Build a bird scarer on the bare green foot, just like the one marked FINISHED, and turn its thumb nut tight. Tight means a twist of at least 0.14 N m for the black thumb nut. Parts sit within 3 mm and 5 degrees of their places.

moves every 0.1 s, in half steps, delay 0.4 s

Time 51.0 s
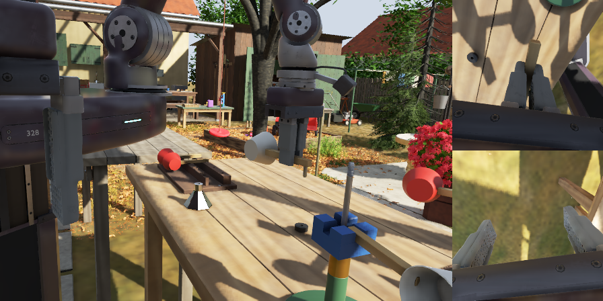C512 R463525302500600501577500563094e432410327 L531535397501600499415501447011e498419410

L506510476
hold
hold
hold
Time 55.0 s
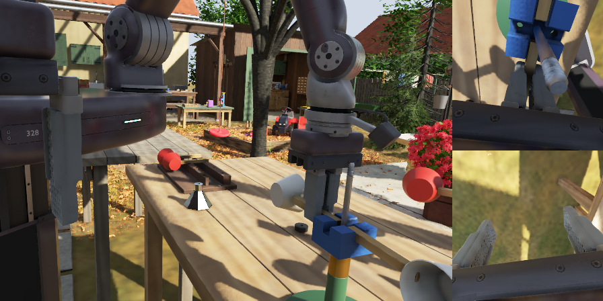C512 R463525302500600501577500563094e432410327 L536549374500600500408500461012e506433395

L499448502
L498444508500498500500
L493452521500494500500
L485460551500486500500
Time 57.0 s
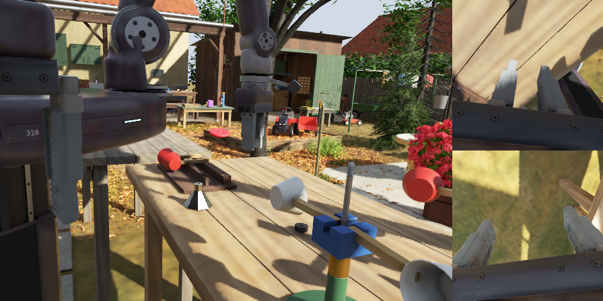C512 R463525302500600501577500563094e433410327 L515539454501600498454499411030e491418447

L458526625503468499500
L458528625503470502500
L458528623503470502500
L458528623503470502500
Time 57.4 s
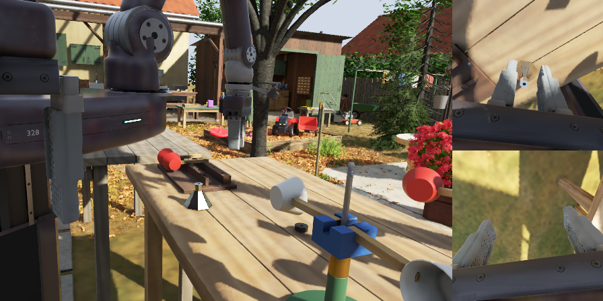C512 R463525302500600501577500563094e433410327 L507545481502600498474499403034e487424465

L457530622503470499500
L457530622503470499500
L457530622503468502500
L458530623503468502500
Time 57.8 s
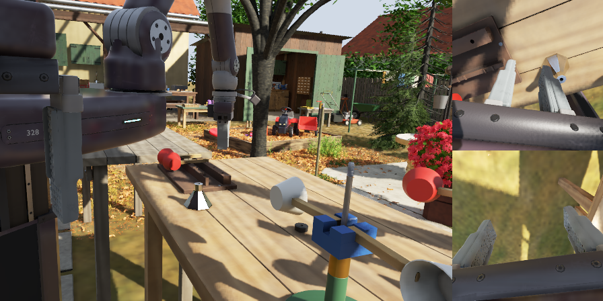C512 R463525302500600501577500563094e433410327 L499550507502600499497499400034e481433481

L459530622504470500500
L460526613503472499500
L464524601502474501500
L474518575503480502500
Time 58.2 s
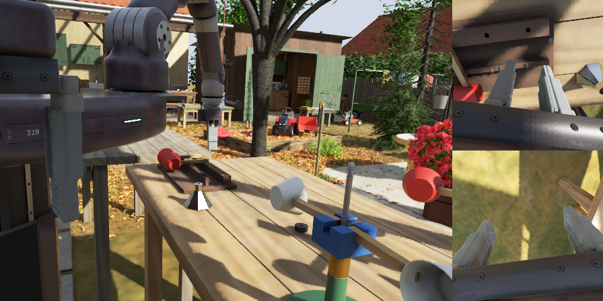C512 R462525303500600501577500563094e433410327 L490557533502600499519499402034e475447495

L483512550504488500500
L491506525503494499500
hold
hold
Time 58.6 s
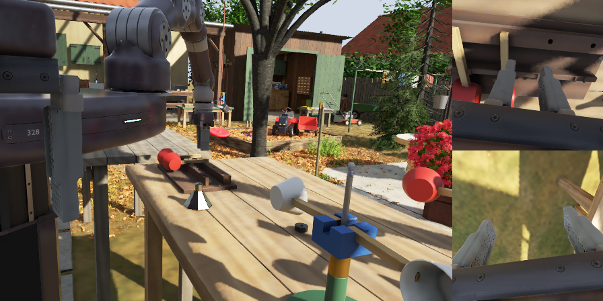C512 R462525303500600501577500563094e432410327 L482563557502600499539499408034e470463504

hold
hold
hold
hold
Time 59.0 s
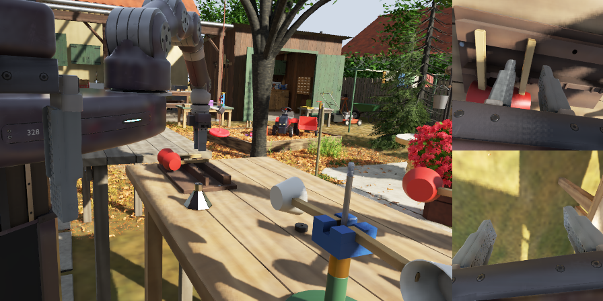C512 R462525302500600501577500563094e433410327 L480564561502600500542499409034e469467505

L500498496
hold
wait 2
L491510495
L483526490502498501500
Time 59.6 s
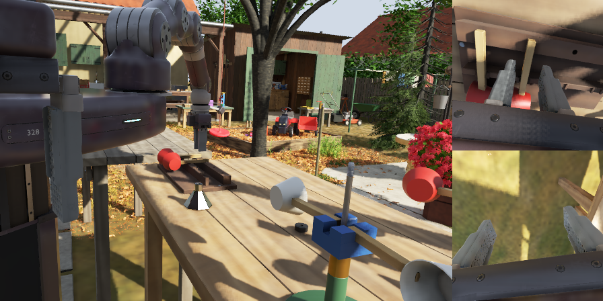C512 R462525303500600501577500563094e432410327 L481564560502600500542500409034e469466505

L485538489
L492542493
L497540496
L498534499
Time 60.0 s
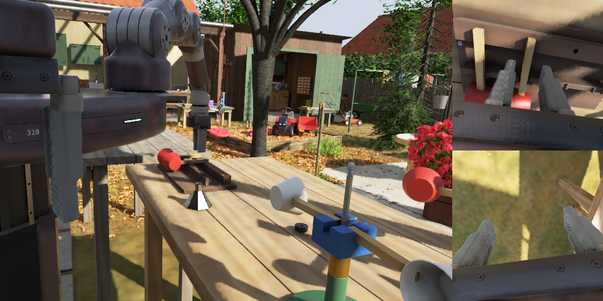C512 R462525303500600501577500563094e432410327 L479567560502600501542500409034e468468505

L500518500
L499504497
hold
hold
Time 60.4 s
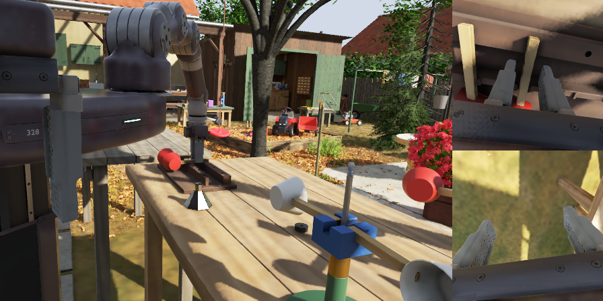C512 R462525303500600501577500563094e432410327 L478575559502600501543500410034e468474506

hold
hold
L501498498500500500466
L501494498
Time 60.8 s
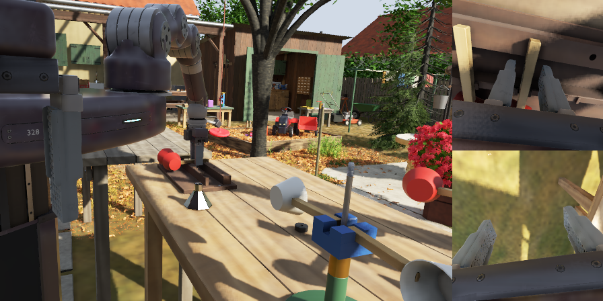C512 R462525302500600501577500563094e433410327 L478576559502600501543500410034e468475506

L499472497
L499450497
L504446489500504500500
L510452474500512500500
L525456447500526500500
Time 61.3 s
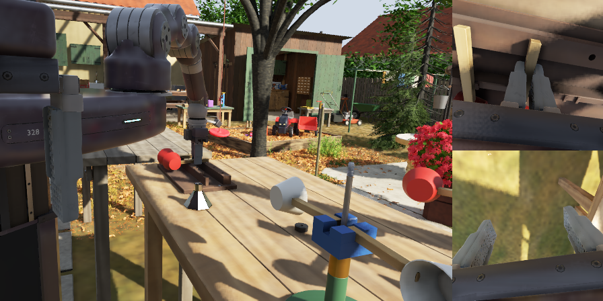C512 R462525303500600501577500563094e432410327 L478574559502600501543500410011e468473506

L539460419497540501500
L548464394497550501500
L552468382498556499500
L552470378498558499500
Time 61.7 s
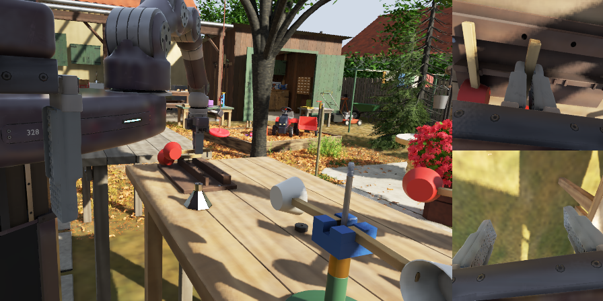C512 R462525303500600501577500563094e432410327 L480564554502600502534501406011e469460502

L552474378497556501500
L554476379497556501500
L554476379497556498500
L554474379497556498500
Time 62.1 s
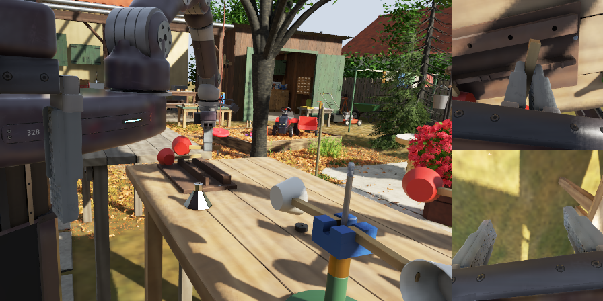C512 R462525302500600501577500563094e432410327 L491557531502600501495502400011e477444491

L552474378498556499500
Re499500502 L555474377497558501500e543462435
L555476377497558501500
L554476379498558499500
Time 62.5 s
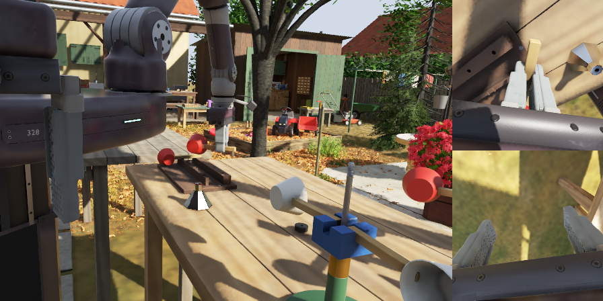C512 R463525303500600500577500563094e432410327 L502552505502600500456501410011e485433478

L553476381497558498500
L554476379496558500500
L554478379497558501500
L552480378498560499500
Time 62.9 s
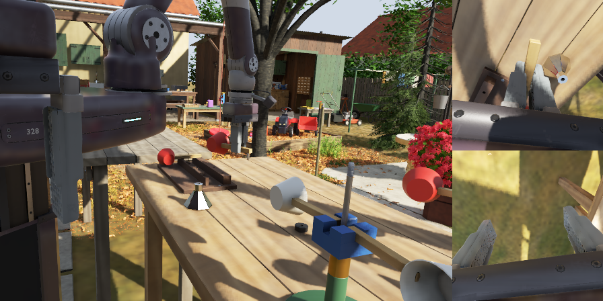C512 R463525302500600501577500563094e432410328 L514547480501600500423501436011e494426462

L552480378497560498500
L552480378496558500500
L550480377496558500500
L550480377497558501500
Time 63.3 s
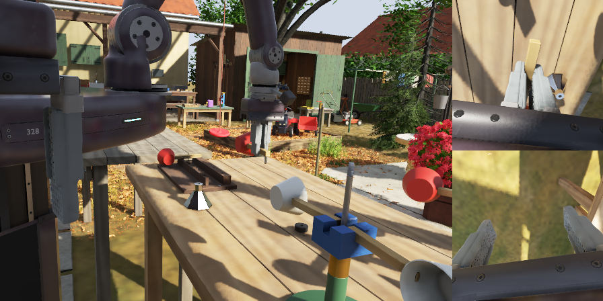C512 R463525302500600501577500563094e432410328 L525543454500600500403500474011e499422445

L549480376498558499500
L549482376497558498500
L547484375496558500500
L547486375497556501500
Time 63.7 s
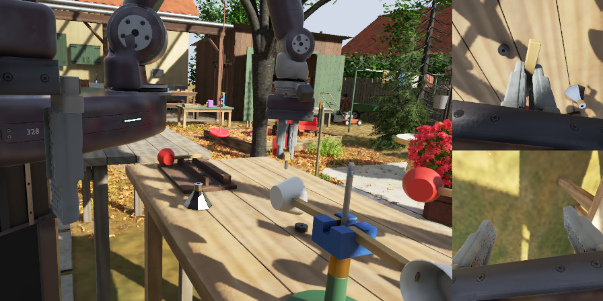C512 R463525302500600501577500563094e432410328 L536539429499600499401499517011e503421429

L547488375497558501500
L546490377497560501500
L543492378498558499500
L533500388498552499500
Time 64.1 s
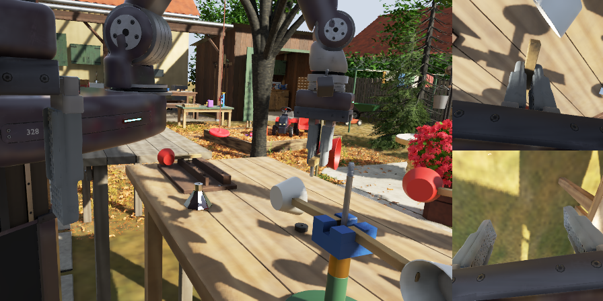C512 R463525302500600501577500563094e432410328 L548535399498600499420499560011e506424415

L523506405498546499500
L508512433497532498500
L497514460497518498500
L495510481498508499500
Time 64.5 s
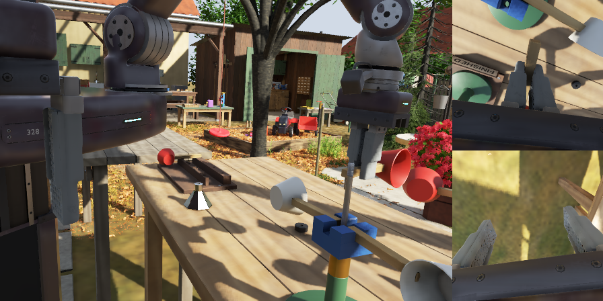C512 R463525302500600501577500563094e432410328 L555535377498600500446499584011e511431401

hold
hold
hold
L499498502
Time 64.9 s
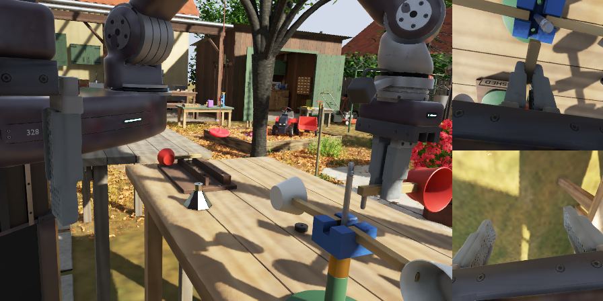C512 R463525302500600501577500563094e432410328 L556537367498600499461500592011e512436396

hold
L497496505
hold
hold
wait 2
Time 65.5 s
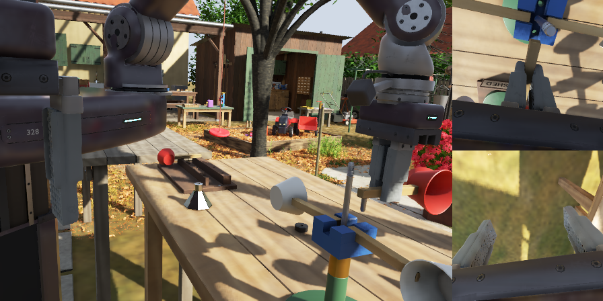C512 R463525302500600501577500563094e432410328 L556537367498600499461500592011e512436396

L495506502
L491512500
L489516499501502498500
L491518500
L493518501
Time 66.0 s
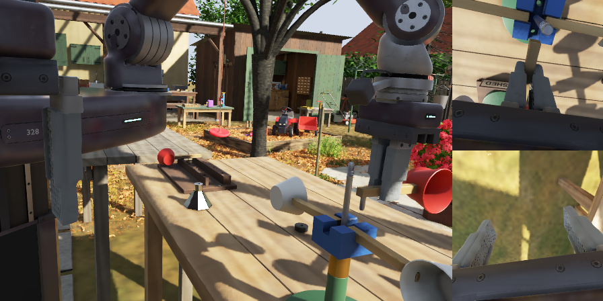C512 R463525302500600501577500563094e432410328 L556537367498600499461500592011e512436396

L496516500
L497512501
L499510502
L499508502
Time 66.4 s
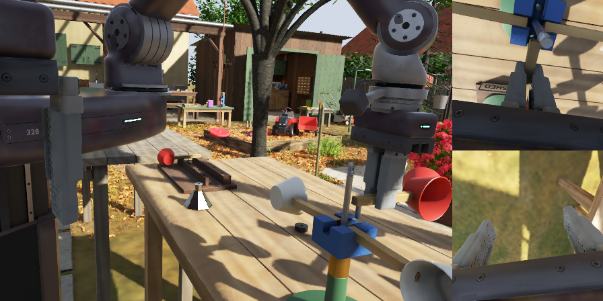C512 R463525302500600501577500563094e432410328 L554541367499600500462499592011e512438395

L499508502
hold
hold
hold
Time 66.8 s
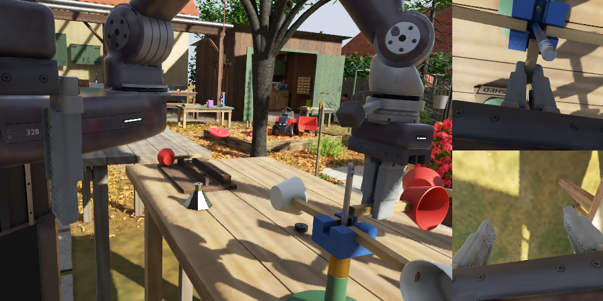C512 R463525302500600501577500563094e432410328 L554544367499600500462500592011e513439394

L497508501
L497516501
L499520502
L499516502
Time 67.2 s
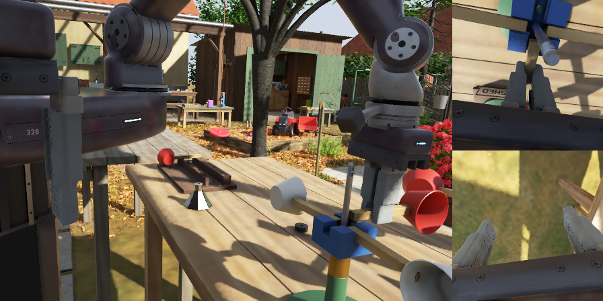C512 R463525302500600501577500563094e432410328 L554545367499600500462500592011e513440394

L499510502
hold
hold
L497500501500500500519
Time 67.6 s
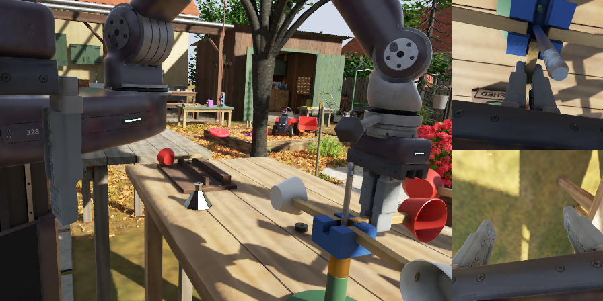C512 R463525302500600501577500563094e432410328 L554549367499600500462500592011e514442393

L497498501
hold
L499490502
L499468502
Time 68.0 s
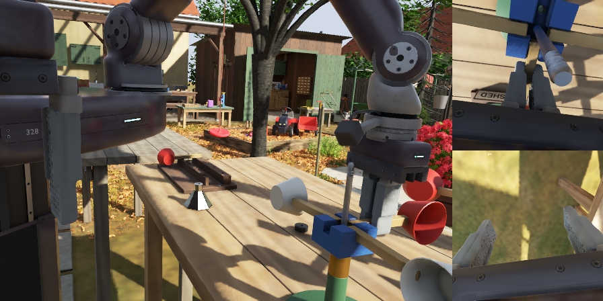C512 R463525302500600501577500563094e432410328 L554550367498600500461500592030e514443393

L498448503
L497448510500496500500
L494458519500490500500
L485470547500478500500
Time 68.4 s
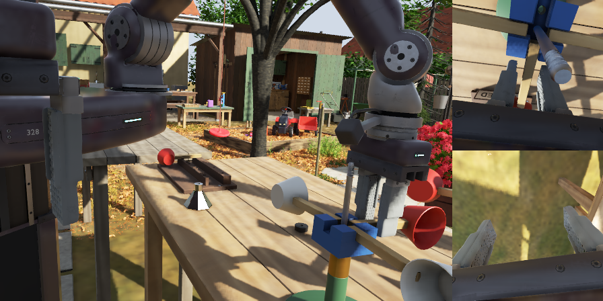C512 R463525302500600501577500563094e432410328 L554547367498600500462500592030e513441394

L476484576500464500500
L467496603502452501500
L462506621502446501500
L458512628502444501500
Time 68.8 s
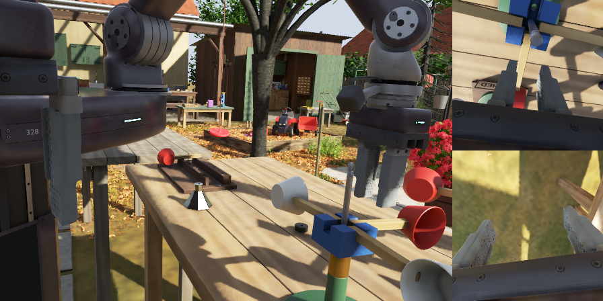C512 R463525302500600501577500563094e432410328 L552537374499600499451500587030e510433398

L458516628500444500500
L457518627500444500500
L455518626502444501500
L455518626502444501500
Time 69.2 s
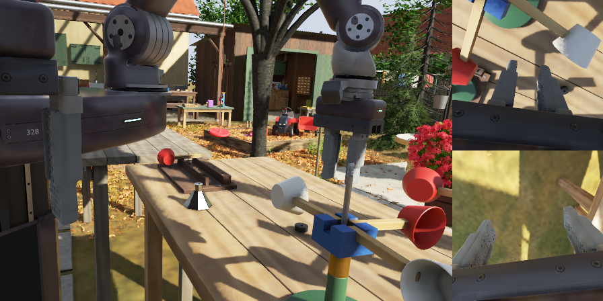C512 R463525302500600501577500563094e432410328 L546539395499600499425500566030e507426411

L455518626502444501500
L452516627502444501500
L450516626502442501500
L450516626502442501500
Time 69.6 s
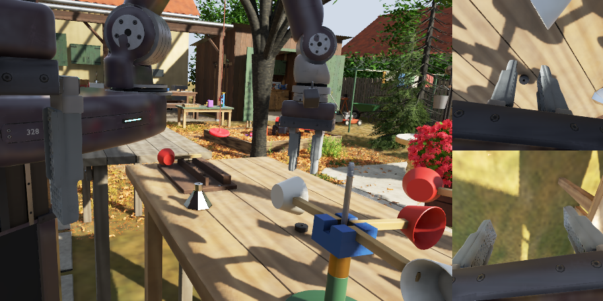C512 R463525302500600501577500563094e432410328 L537543422500600497405500530030e505424426

L450518626503442502500
L449518625503442502500
L450518623504442500504
L447518624503442499500
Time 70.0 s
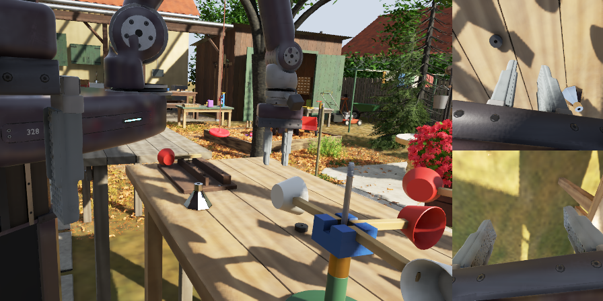C512 R463525302500600501577500563094e432410327 L526547452500600496401500483030e502424443

L445516623502442501500
L443516622503440502500
L443518622503442502500
L443520622502442501500
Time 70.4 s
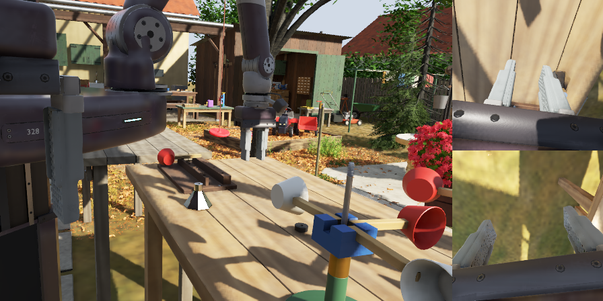C512 R463525302500600501577500563094e432410327 L517550475501600497414500449034e497428461

L443518622502442501500
L442518621503442502500
L440518620503444502500
L440518620503444502500
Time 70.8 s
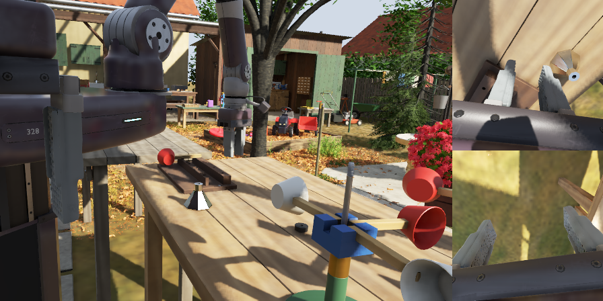C512 R463525302500600501577500563094e432410327 L504555504502600497448499415034e488434477

L440516620502442501500
L440516620502442501500
L441518618503444502500
L445516611503448502500
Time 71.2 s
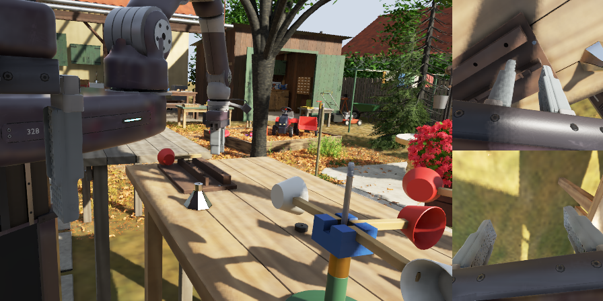C512 R462525303500600501577500563094e432410327 L492558529502600499487499401034e478443491

L452514599503452502500
L462510575502462501500
L474506550502474501500
L486502524
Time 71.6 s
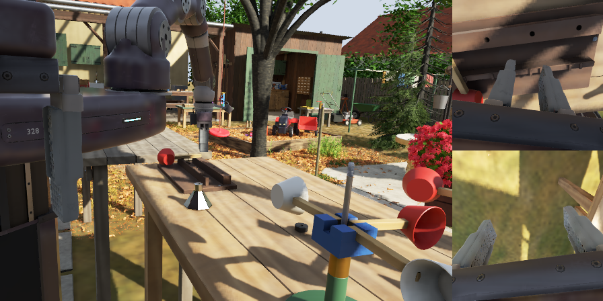C512 R462525303500600501577500563094e432410327 L480562554502600499526499404034e470457501

L496500507
L500498500503500499500
hold
hold
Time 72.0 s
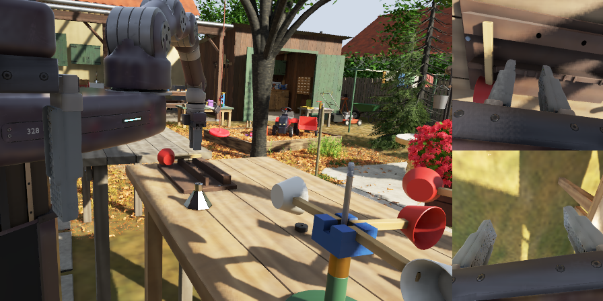C512 R462525303500600501577500563094e432410327 L476563563502600500541499409034e466468505

hold
hold
L502498497
L503498495
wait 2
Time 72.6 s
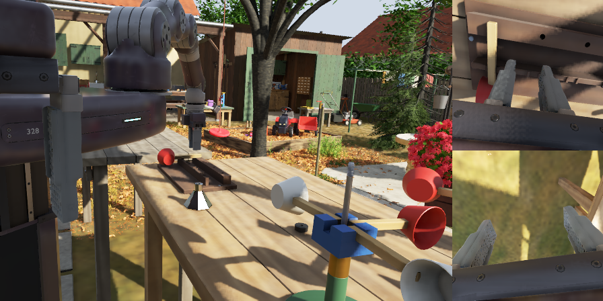C512 R462525303500600501577500563094e432410327 L476563563502600501541500409034e466468505

L499498497
hold
B497504500
B490513500
B483524500
B479529500
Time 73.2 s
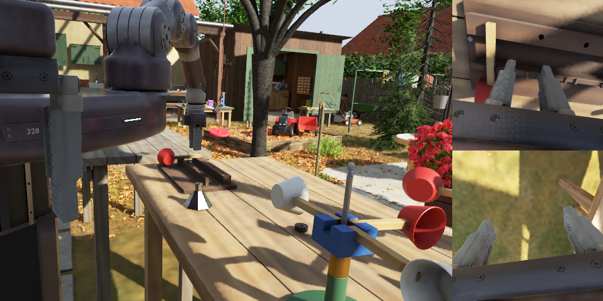C512 R462525303500600501577500563094e432410327 L476563563502600501541500409034e466468505

B482525500
B491513500
hold
hold
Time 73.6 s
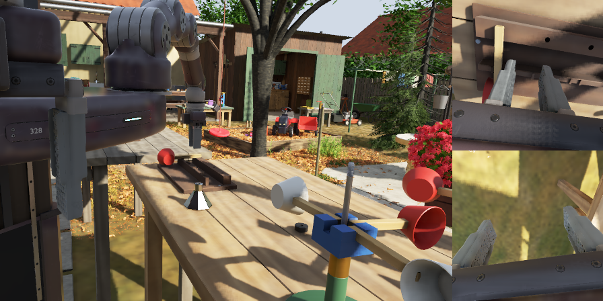C512 R461525309500600501577499563094e431410338 L475563570502600501541500409034e465468516

hold
hold
hold
hold
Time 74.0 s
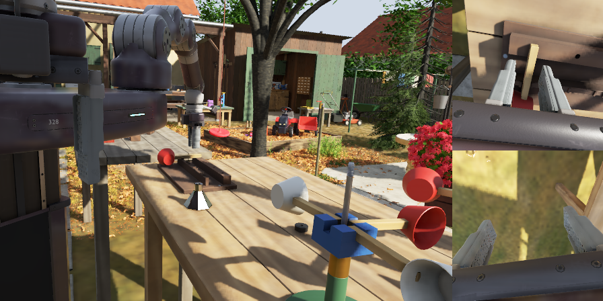C512 R460525316500600501577500563094e431410341 L474563577502600501541500409034e464466519

hold
hold
hold
L489510491500498500500
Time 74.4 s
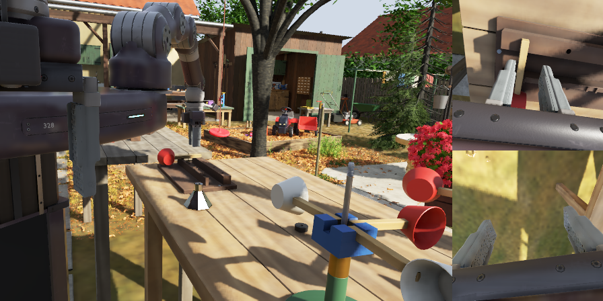C512 R460524317500600501577500563094e430410342 L474564577502600500541499409034e464468520

L477526492
L479538493500498500500
L487540495
L496540495
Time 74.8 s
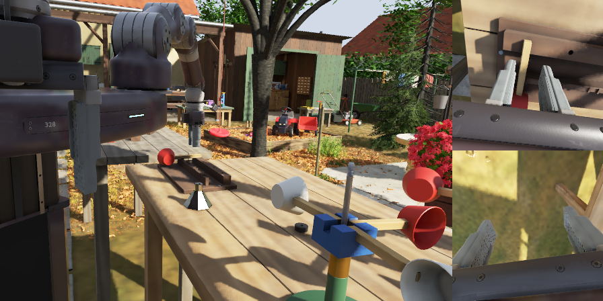C512 R460525316500600501577500563094e430410342 L474563577502600501541500409034e464468520

L500536496
L502522497
hold
hold
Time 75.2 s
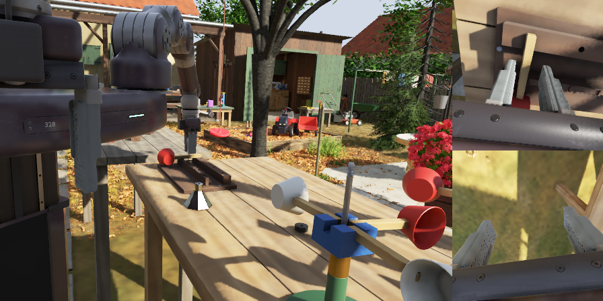C512 R460525317500600501577500563094e430410342 L470572576502600500542499409034e462474520

hold
hold
L499498497502500501466
L500492496
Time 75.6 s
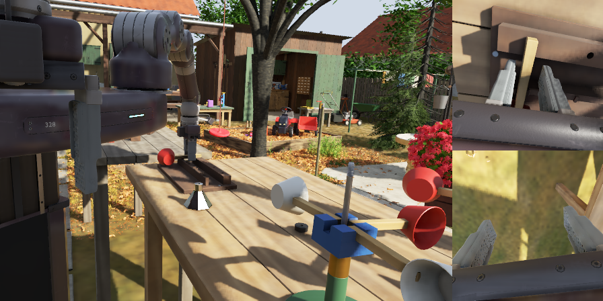C512 R460525317500600501577500563094e430410342 L470576576502600501542500409034e462477521

L500470496500500500500
L503452490498502499500
L505444482498510499500
L511448472498522499500
L520454452500542500500
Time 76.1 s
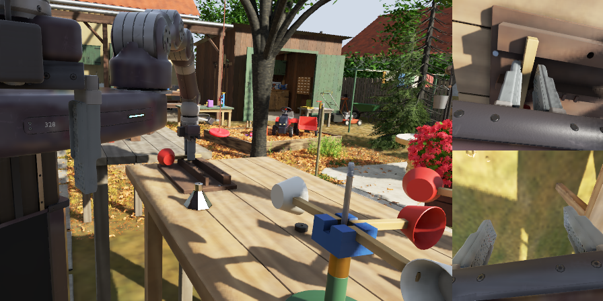C512 R460525317500600501577500563094e430410342 L470575576502600502543501410011e462474520

L530458430500560500500
L535462412497572501500
L539464402497580501500
L541466397498582499500
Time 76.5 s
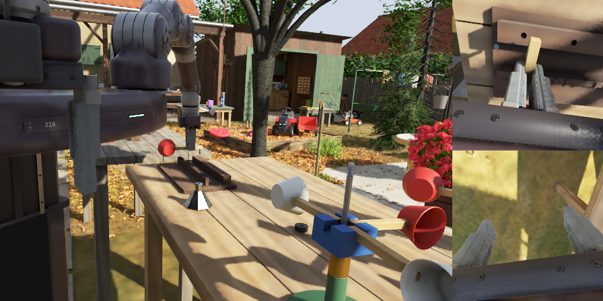C512 R460525316500600501577500563094e430410342 L472564572503600501532500405011e464461517

L543468394498580499500
L543468391497580501500
L542468388497582501500
L543470386497582498500
